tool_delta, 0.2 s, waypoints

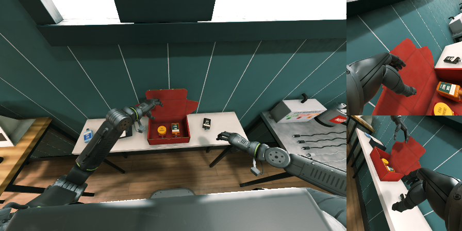R 249 540 224, -26 93 27, -64 -37 67, 64, tips 13 1 105, 18 77 106, 3 78 105, -10 78 102, -22 76 91. L -82 457 368, 35 87 35, -48 49 -72, 63, tips 13 -1 104, 18 -76 105, 3 -77 106, -11 -77 102, -24 -78 91. Base. Head -4 53. Camera 1492, 0 80 60, 100 0 0

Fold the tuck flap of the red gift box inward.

R500500500500500500499t500500500m500500500r500500500l499503499 L499488478516498470499t500500500m500500500r500500500l500500500 B500500500 E500499
